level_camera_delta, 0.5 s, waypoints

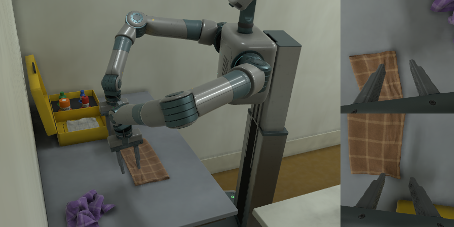R -212 958 1481, 6 100 2, -94 6 -34, 55. L -127 960 1228, 12 99 6, -93 14 -34, 56. Base. Camera 1045, 2 49 87, 100 -4 0

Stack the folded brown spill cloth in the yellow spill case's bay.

R593495502489566506501 L490496541521564510500 B500500500
